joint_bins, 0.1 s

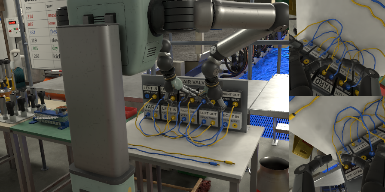R joints 88 53 -121 123 -46 -40 85, 480 -228 214, 43 5 -90, 42 88 24, 21, tips 0 -20 129, 23 101 131, 0 18 130, -23 109 122. L joints 87 10 -113 103 -58 -28 117, 493 -40 218, 33 -15 -93, -41 87 -28, 21, tips 0 20 129, 23 -95 135, 0 -18 130, -23 -103 129. Torso joints 921. Base. Camera -842 -633 668, 83 49 -27, 50 -87 -6

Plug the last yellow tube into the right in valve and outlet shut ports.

128 124 129 130 112 123 154 43 128 128 128 128 131 126 128 128 128 128 124 134 128 132 126 135 121 126 143 43 128 128 128 128 125 126 128 128 128 128 131 130 126 128 128 128
